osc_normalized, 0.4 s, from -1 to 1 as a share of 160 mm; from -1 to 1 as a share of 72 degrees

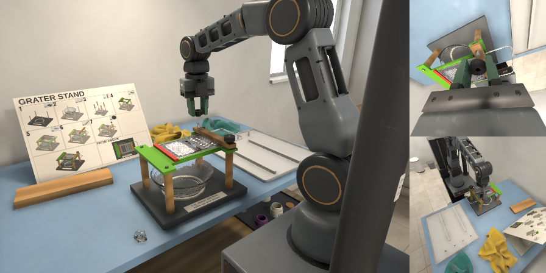R 511 16 1074, 0 -1 -100, -24 -97 0, 31. Base. Camera -163 477 1305, 76 -54 -36, -59 -81 -2

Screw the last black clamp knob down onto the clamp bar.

[0.008, -0.005, -0.071, 0.006, -0.004, 0.001, 1.00, 0.000, 0.000, 0.000]
